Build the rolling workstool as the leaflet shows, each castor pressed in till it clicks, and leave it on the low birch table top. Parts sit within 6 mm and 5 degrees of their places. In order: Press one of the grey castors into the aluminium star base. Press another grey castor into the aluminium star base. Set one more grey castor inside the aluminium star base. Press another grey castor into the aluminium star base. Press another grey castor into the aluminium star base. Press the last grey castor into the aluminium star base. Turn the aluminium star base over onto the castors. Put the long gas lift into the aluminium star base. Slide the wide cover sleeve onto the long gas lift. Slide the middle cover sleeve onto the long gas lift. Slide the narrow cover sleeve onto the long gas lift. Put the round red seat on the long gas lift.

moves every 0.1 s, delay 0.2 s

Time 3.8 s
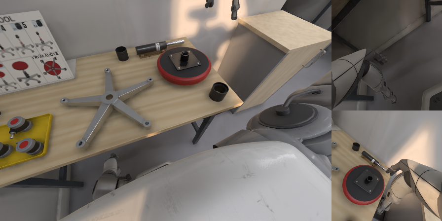C557 R547542379500600500459500591104t509490633i526612635m507613635r489543572e624530320 L432693278500600500541500409104t509510633i526388635m506387635r489457572e447636168 E475557

R498498499 B496491500
hold
hold
hold
hold
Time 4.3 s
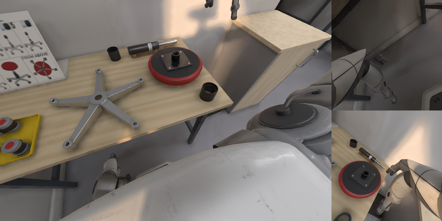C557 R547542378500600500459500591104t509490633i526612635m507613635r489543572e625530320 L432694278500600500541500409104t509510633i526388635m506387635r489457572e447636168 E475557

hold
hold
hold
L507499480t501496501i500503501m500502500
L514499462t501493501i500506501m500506500
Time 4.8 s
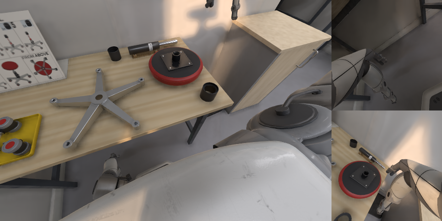C557 R547542379500600500459500591104t509490633i526612635m507613635r489543572e625530320 L432694278500600500541500409104t509510633i526388635m506387635r489457572e448636168 E475557

L516499456t502490500i500509500m500509500
L514500460t502490500i500510500m500510500
L509500476t502490500i500509499m500510500
L503501491t502490500i500510500m500511500
Lt501495500i500504500m500505500
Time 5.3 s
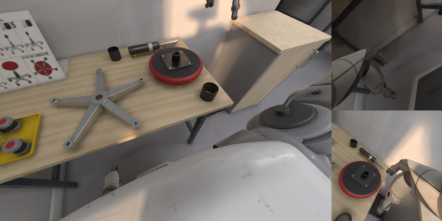C557 R547541379500600500459500591104t509490633i526612635m507613635r489543572e625530320 L438693261500600500541500409086t510499634i526398636m506396635r489457572e455625153 E475557

L500500500t501496500i500504500m500505500
Lt500496500i500503500
R500498499 L500499500t500501500i500500499m500501500
R500495499e500497499 L500496499t500499500i500502500m500502500e496497499
R499491498e500492499 L500492499t501487499i499507500m500507499r500499498e496492499
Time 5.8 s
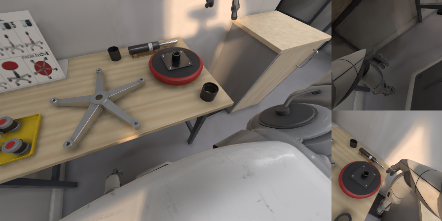C557 R547542379500600500459500591104t509490633i526612635m507613635r489543572e625530320 L439693259500600500541500409066t512490634i526407635m506407635r489457572e456624151 E475557

R499486498e501487499 L499487500t500499500i500502500m501501500r500499500e499487500
R499482499e501483499 L499483500m501500500e501483501
R500479499e500480500 L500479499r500500501e500480500
R500475499e499479501 L500476499e500479499
R499474499e499479502 L500475499e500479499
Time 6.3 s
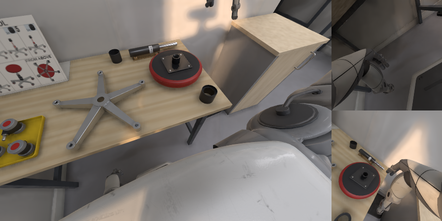C557 R547541379500600500459500591104t509490633i526612635m507613635r489543572e625530320 L439693259500600500541500409060t513486634i525410635m507410635r489456571e455624151 E475557

R499475499e499479501 L500476499e500479500
R499478499e500480500 L499479500e500480500
R500479498e500480500 L499480500e500480500
R500478498e500480500 L500479499e500480500
R499479499e500480500 L500480499e501480500
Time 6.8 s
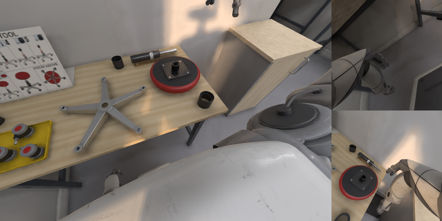C557 R547540379500600500459500591104t509490633i526612635m507613635r489543572e625530321 L439692259500600500541500409063t512489634i526409635m507410635r489456571e455624151 E475557

R499480499e501480499 L500481499e501480501
R499479499e501480499 L500480500e500480500
R500479498e501480499 L500480500e500480500
R500478498e500480500 L499479499e500479500
R499477499e500479500 L499478499e500479500
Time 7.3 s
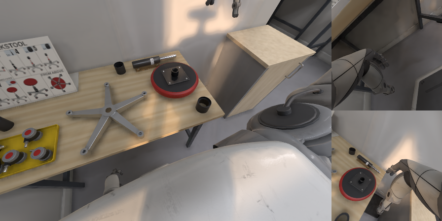C557 R547540379500600500459500591104t509490633i526612635m507613635r489543572e625530321 L439692259500600500541500409063t512489634i526409635m507410635r489456571e455624151 E475557

R499479499e500479500 L500480499e500480500
R499479498e500480499 L500480499e500480500
R500480498e501480499 L500480499e501480500
R500479498e501480499 L500480499e501480500
R499479499e500480500 L500480500e500480501
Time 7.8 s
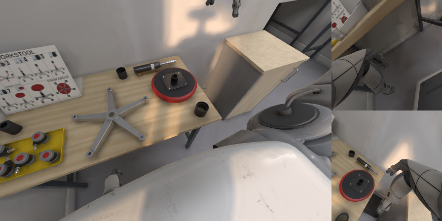C557 R547540379500600500459500591104t509490633i526612635m507613635r489543572e625530321 L439692259500600500541500409063t512489634i526409635m507410635r489456571e455624151 E475557

R499478499e500480500 L499479500e500480500
R499479499e500480500 L499480499e500480500
R499478498e500480500 L500480499e501480500
R499478498e500480500 L500479499e501480500
R500479498e501480499 L500479499e500480500
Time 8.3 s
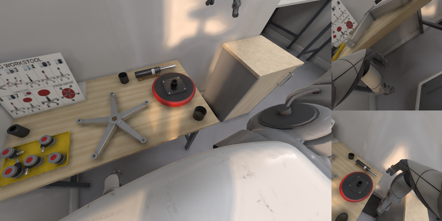C557 R547540379500600500459500591104t509490633i526612635m507613635r489543572e625530320 L439692259500600500541500409063t512489634i526409635m507410635r489456571e455624151 E475557

R500481499e501480499 L500481499e500480500
R499483499e502481498 L499484499e500480501
R499487498e502483498 L499488499e501483502
R499492498e502490498 L500493499e501491501
Le500498500
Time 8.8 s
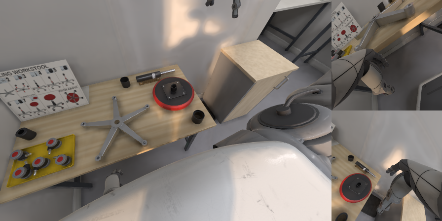C557 R547541379500600500459500591104t509490633i526612635m507613635r489543572e625530320 L439692259500600500541500409063t512489634i526409635m507410635r489456571e455624151 E475557

hold
hold
hold
L481492493503504500500
L461485487506508501500
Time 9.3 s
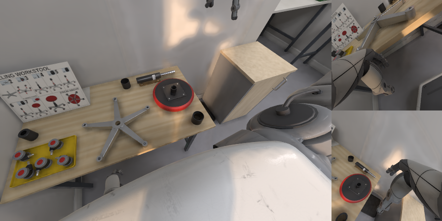C557 R547542379500600500459500591104t509490633i526612635m507613635r489543572e625530320 L439693259500600500541500409063t512489634i526409635m507410635r489456571e455624151 E475557

L452481484508510501500
L451481484508510501500
L451480484508510501500
L451480484508510502500
L451480484508510502500
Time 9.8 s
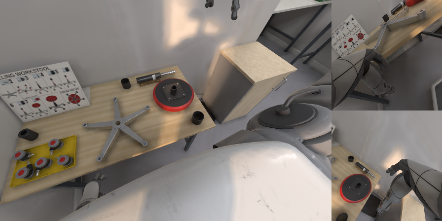C557 R547541379500600500459500591104t509490633i526612635m507613635r489543572e626530320 L418685253499599511526511404063t512489634i526409635m507410635r489456571e432615141 E475557

L451480484507510502500
L455474488506508501500
L461468494505505501500
L464465505501501501500
L463466514498498501500
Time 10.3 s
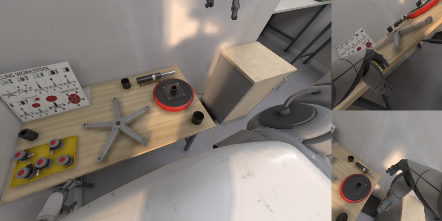C557 R547541379500600500459500591104t509490633i526612635m507613635r489543572e626530320 L392672247500597524509524403063t512489634i526409635m507410635r489456571e404593134 E475557

L460470520496496501500
L458474522496495501500
L456478522496495501500
L455481522496496501500
L454483522496496501500e463473532
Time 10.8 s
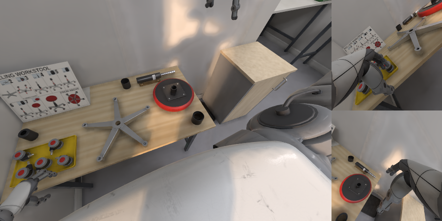C557 R547541379500600500459500591104t509490633i526612635m507613635r489543572e626530320 L370656256498598520513520403063t512489634i526409635m507410635r489456571e382577141 E475557

L454484523496495502500e467475533
L454486524497495502500e470477535
L454488523497496501500e474479534
L453489523497496501500e476481537
L452491523496496502500e478485539
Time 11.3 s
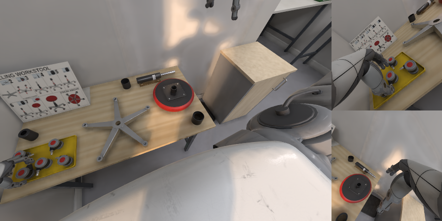C557 R547542379500600500459500591104t509490633i526612635m507613635r489543572e626530319 L345648269496599512521513403063t512489634i526409635m507410635r489456571e363563159 E475557

L452493523496495502500e481490538
L453495524496495502500e484497537
L452498524496494502500
L454503524495494502500
L462513520495494502500
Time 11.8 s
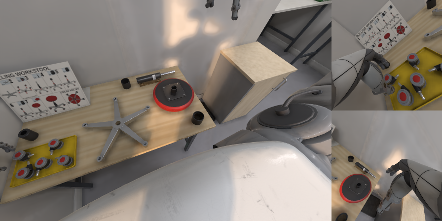C557 R547541378500600500459500591104t509490633i526612635m507613635r489543572e626530319 L318645282493600504529506404063t512489634i526409635m507410635r489456571e352555180 E475557

L472519516496494502500
L485514509
L496505503499499502500
hold
hold
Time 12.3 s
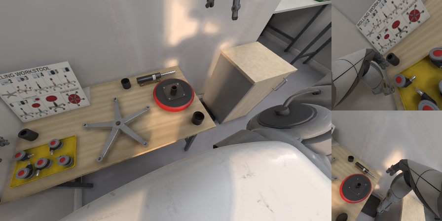C557 R547542378500600500459500591104t509490633i526612635m507613635r489543572e627530318 L302652290491600497537500407063t512489634i526409635m507410635r489456571e349564195 E475557

L501500500500500500500
hold
hold
L501499499
hold
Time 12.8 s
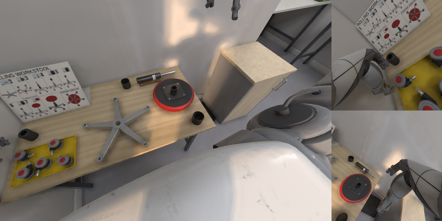C557 R547542378500600500459500591104t509490633i526612635m507613635r489543572e626530319 L302652291491599496538500407063t512489634i526409635m507410635r489456571e349565196 E475557

L502498498
L502498498
hold
hold
L500511503500501500500
L500523506
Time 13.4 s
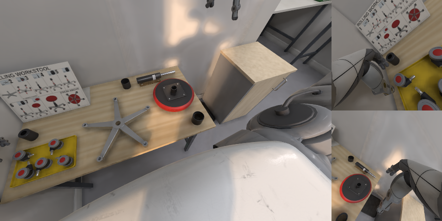C557 R547541378500600500459500591104t509490633i526612635m507613635r489543572e626530319 L302652290491599496538500407063t512489634i526409635m507410635r489456571e349565195 E475557

L501526506500501500500
L500522503t500497500i500502500m500502500
L500519501t501494500i500506500m500505500
L501517499
L501511499t501495500i500505500m500505500
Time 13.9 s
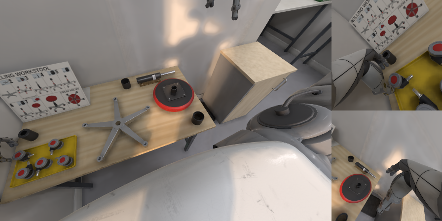C557 R547542378500600500459500591104t509490633i526612635m507613635r489543572e627530319 L302662293491600496536499407062t512489634i526410635m507410635r489456571e350573199 E475557

Lt501496500i500505500m500505500
L501499500t500501500i500505500m500505500
Li500504500m500505500
Li500504500m500505500
Li500504500m500505500
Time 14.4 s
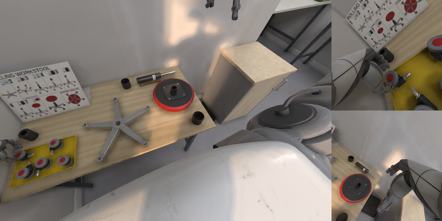C557 R547541378500600500459500591104t509490633i526612635m507613635r489543572e626530319 L302667293491599496536500407048t513483634i526418635m507418635r489456571e351577201 E475557

Li500504500m500505500
Li500504500m500505500
Li500504500m500505500
Li500504500m500505500
Li500504500m500505500
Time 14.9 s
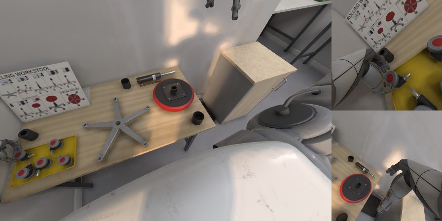C557 R547541378500600500459500591104t509490633i526612635m507613635r489543572e626530319 L302667293491599496536500407043t513484634i526425635m507426635r489456571e351577201 E475557

Li500504500m499500500
Li500504500m500499500
Li500504500
L500499500i500504500
Lt501489499i499503499m500504499r500500499
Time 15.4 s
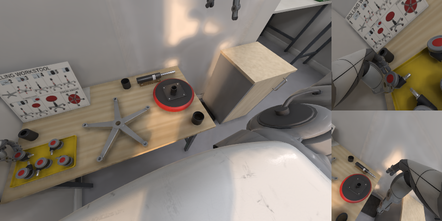C557 R547541378500600500459500591104t509490633i526612635m507613635r489543572e626530319 L302667293491599496536500407038t513485634i526431635m507429635r489456571e351577201 E475557

Lt501489499r500500498
Lt501489499i499502499m500505499
Lt500495500i500499500m500501500
Lt499500500i501491501m500493500
Lt499506500i501481501m500484500r500500501
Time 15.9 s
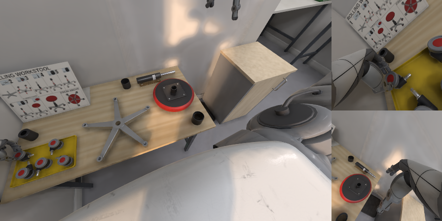C557 R547542378500600500459500591104t509490633i526612635m507613635r489543572e626530319 L302667293490599496536500407030t514479634i525434635m507431635r489456570e350577201 E475557

Lt499508500i500480500m500481500r500500502
Lt499509500i500487500
Lt499507500
Lt499505500
Lt499504500
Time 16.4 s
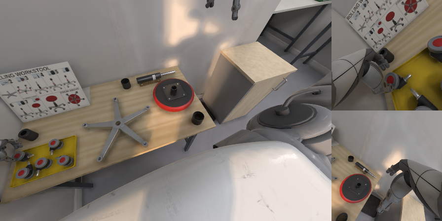C557 R547542378500600500459500591104t509490633i526612635m507613635r489543572e626530319 L302667293491599496536500407056t513485634i526413635m507413635r489456571e350577201 E475557

L502501497
L503502493501500501500t500501500
L503504492t501495500i500504500m500503500
L503507495i500505500m500505500
L502507499t501494500i500505500
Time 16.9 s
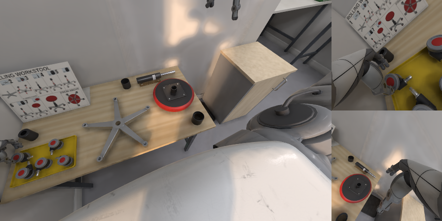C557 R547542378500600500459500591104t509490633i526612635m507613635r489543572e626530319 L302668292490599496536500407063t512490634i526411636m507411635r489456571e351577199 E475557

L501506500i500505500m500505500
Li500505500m500505500
L500505500i500506500m500505500
Li500506500m500505500
Lt500500501i500506500m500505500
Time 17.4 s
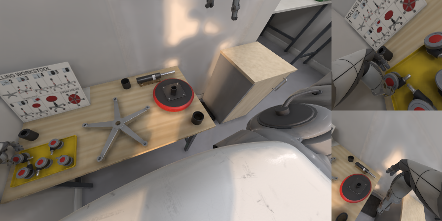C557 R547542379500600500459500591104t509490633i526612635m507613635r489543572e626530319 L303669291490599496536500407056t512491633i526419636m507418635r489456571e351578199 E475557

Lt500501500i500501500m500505500
Li500499500m500505500
Lm500502500
L500501499497500499500t501490500i499506499m500503499r500500499
L500501500493500497500t501490500r500500498
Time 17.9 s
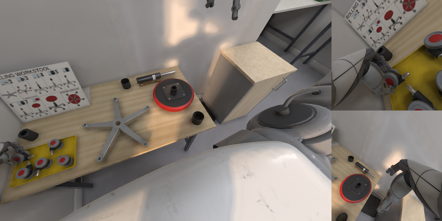C557 R547541378500600500459500591104t509490633i526612635m507613635r489543572e626530319 L303670291490599497536501407049t512490634i526424636m507425636r489456571e351579199 E475557

L500502500489500496500t501491500
L499503500488500495500t500492500m500504499r500500498
L500502500490500496500t500496500i500503500m500502500r500500499
Lt500499500i500499500m500500501r500500501
L501501498500501500500t500501500m500499500
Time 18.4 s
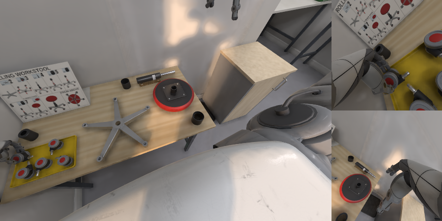C557 R547542378500600500459500591104t509490633i526612635m507613635r489543572e626530319 L303670291495598483536486408047t512488634i526424636m507424635r489456569e349575207 E475557

L501500498503502501500i500499500m500499500
L501500499504503501500t500501500i500499500m500498500
L501500501506504502500t500501500i500498500m500498500
L501499501508504502500t499504500i500494500m500495500
L501498501508505502500t499506500i500489500m500489500
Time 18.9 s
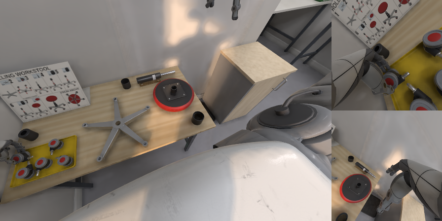C557 R547541378500600500459500591104t509490633i526612635m507613635r489543572e626530319 L303670291495598483533485407050t512490634i526423636m507423636r489456570e349575208 E475557

L502498501507505503500t499509500i500485500m500485500r500500501
L502498501506504502500t498510499i500487499m500487499
L501498501505502501500t499505500
Lt500499500m500497500
L501499500
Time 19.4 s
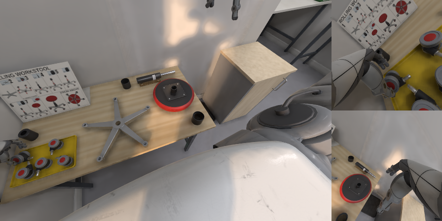C557 R547541378500600500459500591104t509490633i526612635m507613635r489543572e626530319 L304670293490599496526498403076t510500634i526407636m507407636r489456571e350575203 E475557

Lt501495500
hold
hold
L501499499
L501499499500501501500t500498501i500503501m500501500
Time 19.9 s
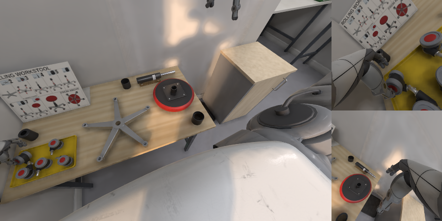C557 R547541378500600500459500591104t509490633i526612635m507613635r489543572e626530319 L303670293490599498525501403078t511499634i526404635m507404635r489456571e350576202 E475557

L503500499497504502500i500507501m500505500
L506502499495508504500t500499500i500506500
L507502499493511505500t500501500i500499500m500501500
L508503497492513506500t500493501i499500500m500501500r500500499
L508502497492514506500t500490500i499503500m500504499r500500498
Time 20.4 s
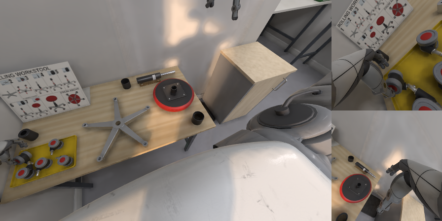C557 R547541378500600500459500591104t509490633i526612635m507613635r489543572e626530319 L304670293486599495519498402073t511498634i526410636m507408635r489456571e350575203 E475557

L508502497491514506500t500489500
L507502498491513506500t500492500i500504500m500504500r500500498e497494511
L507503498492513506500t500490499i500507499m500506499r500500498e497495512
L506502499493511505500t500490499i500508499m499507499e499498508
L505501499494509504500t500501499i501496500m500496500r500500503e499500508
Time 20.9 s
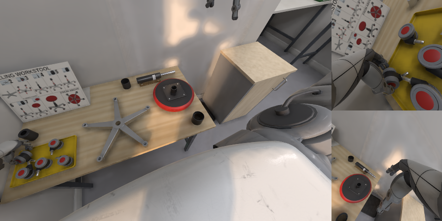C557 R547541378500600500459500591104t509490633i526612635m507613635r489543572e626530319 L308672291472595484495482402060t512489634i525412635m507412635r489456569e348571207 E475557

L503501499496505503500t499505500i501493501
L501500500499502501500t499506500i501492501
L501500499t500502500i500498500m500498501
hold
hold
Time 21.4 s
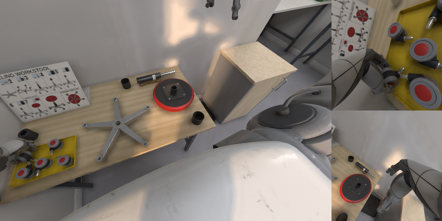C557 R547541378500600500459500591104t509490633i526612635m507613635r489543572e626530319 L309673291463591481483473405062t512488634i526410636m507410635r489456571e348571209 E475557

hold
L500498498t501496500i500503500m500503500
L499498497t501494500i500505500m500505500
Li500505500m500505500
Lt500501500i500505500m500505500
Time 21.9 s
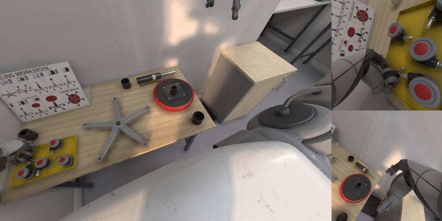C557 R547541378500600500459500591104t509490633i526612635m507613635r489543572e626530319 L309673290464591481483473405059t512487634i526412635m507411636r489456571e348570209 E475557

Lt500502500i500505500m500506500
Li500505500m500506500
Li500505500m500506500
Li500505500m500506500
Lt500498500i500501500m500501499
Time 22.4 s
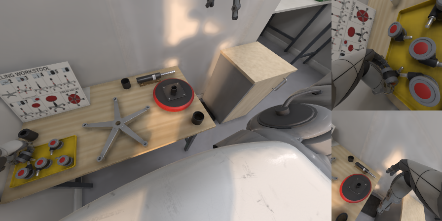C557 R547541378500600500459500591104t509490633i526612635m507613635r489543572e626530319 L309673290464591481483473405051t512487634i526419636m507420636r489456571e348570209 E475557

Lt502476497i499509498m499509497r500500498
L501495500t505454487i498519494m499519492r500500497
L502480503t507442477i497528491m499527488r500500497
L506463507t507444477i497529490m499528487r500500497
L517456506501501501500t507443476i496531490m498531487r500500497
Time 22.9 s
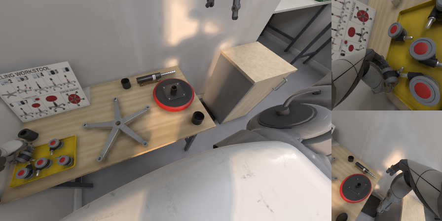C557 R547541378500600500459500591104t509490633i526612635m507613635r489543572e626530319 L309671290464591481483473405045t513483634i526421635m507422635r489456569e348570209 E475557

L529457503502503501500t507444476r500500497
L536466499504508501500t507443476r500499497
L539475498507513502500t507442475m504529487r500499497
L536483498509515503500t507442475r500499497
L533487499510515503500t507442475r500499497
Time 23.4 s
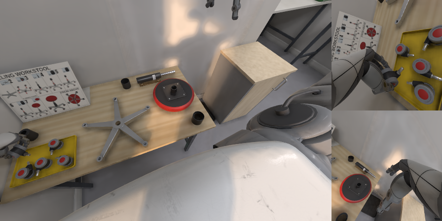C557 R547541378500600500459500591104t509490633i526612635m507613635r489543572e626530319 L322651293460591489475477406044t513484634i524423635m501424635r489455564e347557201 E475557

L532490498511515502500t507442474i496528490m496529487
L534491498511515502500t507442474r500499498
L535492497511515503500t507442475
L536493498511515503500t507442475
L538494498512514502500t507442475
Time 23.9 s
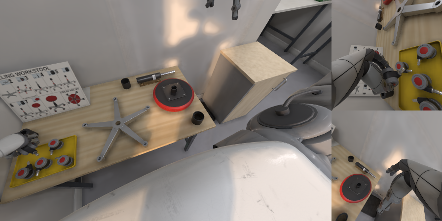C557 R547541378500600500459500591104t509490633i526612635m507613635r489543572e626530319 L340644293456588518450493414044t513484634i527423635m508423636r489454561e349554189 E475557

L539495498513514502500t507442475
L540496498513514503500t507442475
L541497499513513503500t507442475
L543497499513512503500t507442475
L544498499514512503500t507442475
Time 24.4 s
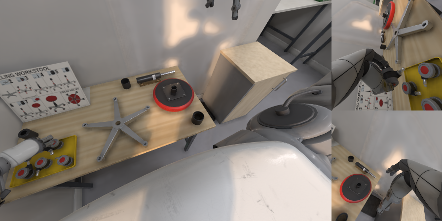C557 R547541378500600500459500591104t509490633i526612635m507613635r489543572e626530319 L361641294460578549429508430044t513484634i526423635m508423636r489454560e355565176 E475557

L545499499514512503500t507442475
L546500499514511503500t507442475
L546501500515511503500t507442475
L548502500515511503500t507442475
L549503500515510503500t507442475
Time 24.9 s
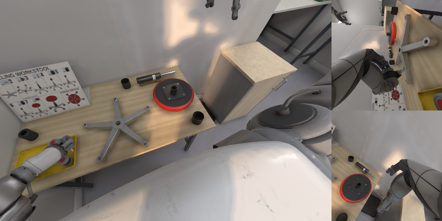C557 R547541378500600500459500591104t509490633i526612635m507613635r489543572e626530319 L386640295470560574415519450044t513484634i526423635m508423636r489454560e367586165 E475557

L549504500515510503500t507442475
L549505500516510504500t507442475
L549506501516509504500t507442474
L549508501515508504500t507442474
L548508501515508504500t507442475
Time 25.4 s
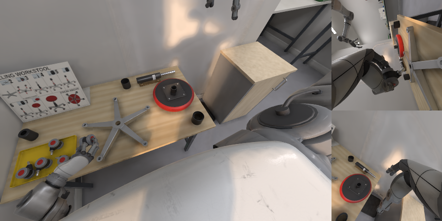C557 R547541379500600500459500591104t509490633i526612635m507613635r489543572e626530319 L413641296482533593407524473044t513484634i526423635m508423636r489454560e386608160 E475557

L548509501516508505500t507442475
L547511501516508505500t507442475
L546512502516507506500t507442475
L545513502516507506500t507442475
L542515501515507506500t507442475
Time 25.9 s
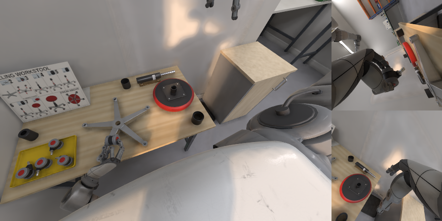C557 R547541379500600500459500591104t509490633i526612635m507613635r489543572e626530319 L440645297494502600402520494044t513484634i526423635m508423636r489454560e408625162 E475557

L539516501515506507500t507442475e521516518
L535517502515506508500t507442475
L531519502515506508500t507442475
L525523502512506507500t507442474
L520524501509505506500t507442474
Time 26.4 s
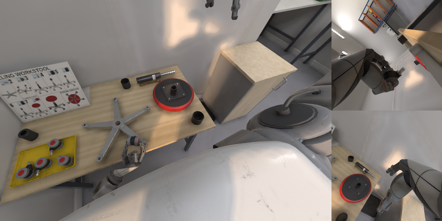C557 R547541379500600500459500591104t509490633i526612635m507613635r489543572e625530320 L463652298507472596401506509044t513484634i526423635m508423636r489454560e424635170 E475557

L511516500505503503500t507442474
L503506500502501501500t507442475
Lt507442475
Lt507442475
Lt507442474
